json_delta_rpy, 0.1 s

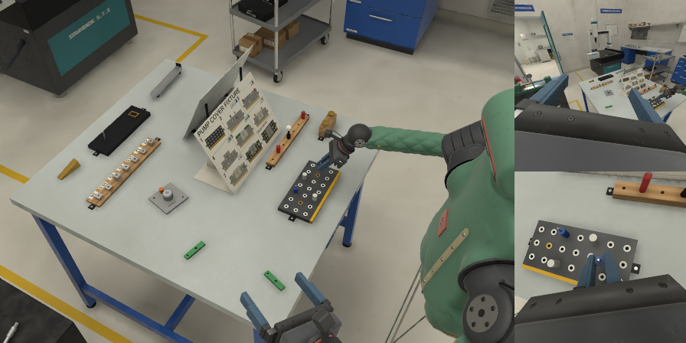R 463 -587 82, 61 5 -79, 10 -100 1, 17. L 526 306 693, 65 -76 -7, -74 -61 -30, 110. Base. Camera 468 743 1491, 12 -66 -74, -99 -15 -3

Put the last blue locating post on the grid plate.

{"right": {"position": {"x": -5.3, "y": 11.2, "z": -4.1}, "rotation": {"roll": 0.3, "pitch": 0.3, "yaw": 1.3}, "grip": 0.00}}
